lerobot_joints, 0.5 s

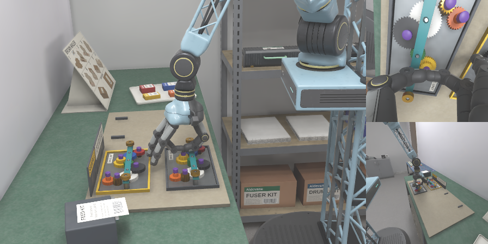R joints -56 37 -28 125 40 24 -23, 514 286 46, 6 1 -100, 94 34 6, 0, tips 0 -12 152, 30 97 175, 0 5 154, -30 96 175. Torso joints 522. Base. Camera 407 1512 639, 8 -92 -37, -100 -7 -3
{"j1.pos": -56.2, "j2.pos": 37.1, "j3.pos": -27.7, "j4.pos": 124.6, "j5.pos": 40.3, "j6.pos": 23.6, "j7.pos": -23.3, "grip.pos": 0, "thumb_x.pos": 0.0, "thumb_y.pos": -11.6, "thumb_z.pos": 152.3, "index_x.pos": 30.3, "index_y.pos": 97.4, "index_z.pos": 175.5, "middle_x.pos": 0.0, "middle_y.pos": 5.2, "middle_z.pos": 154.2, "ring_x.pos": -30.3, "ring_y.pos": 96.0, "ring_z.pos": 175.3, "t1.pos": 522.3, "forward.pos": 0.0, "left.pos": 0.0, "turn_left.pos": 0.0}

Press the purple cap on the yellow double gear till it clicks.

{"j1.pos": -57.2, "j2.pos": 36.9, "j3.pos": -29.1, "j4.pos": 124.4, "j5.pos": 40.6, "j6.pos": 25.0, "j7.pos": -23.7, "grip.pos": 0, "thumb_x.pos": 0.0, "thumb_y.pos": 1.9, "thumb_z.pos": 148.4, "index_x.pos": 30.3, "index_y.pos": 94.8, "index_z.pos": 176.2, "middle_x.pos": 0.0, "middle_y.pos": -15.4, "middle_z.pos": 144.3, "ring_x.pos": -30.3, "ring_y.pos": 93.4, "ring_z.pos": 176.6, "t1.pos": 520.6, "forward.pos": 0.1, "left.pos": 0.0, "turn_left.pos": 0.0}
